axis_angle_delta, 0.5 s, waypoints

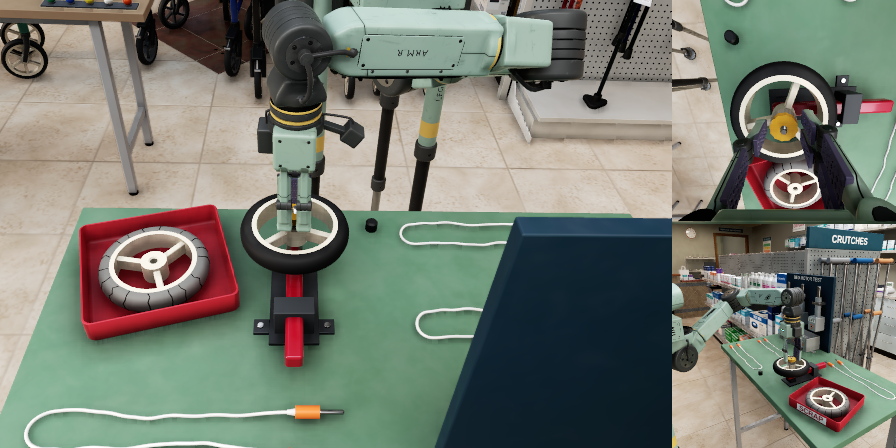R 567 -297 121, 0 0 -100, 96 -28 0, 42. Camera 1174 -445 670, -69 24 -68, 28 96 6

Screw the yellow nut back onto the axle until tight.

position: 0.0 0.0 0.0; rotation: -0.05 0.10 0.99 3.1; gripper: 2.9
